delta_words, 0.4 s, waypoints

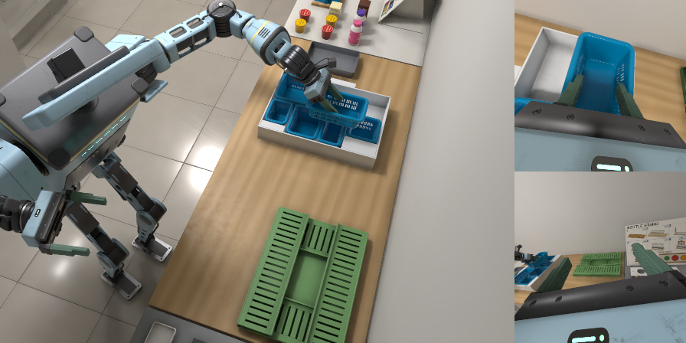R -331 862 457, 99 7 -10, -10 -2 -100, 110. L 278 1109 1037, 70 67 -25, -32 -1 -95, 59. Base. Camera 1258, 1 82 57, 100 -2 0

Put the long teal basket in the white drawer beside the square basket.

R right 0 L right 74 down 1 away 69 tipright 1 open 2 B500500500
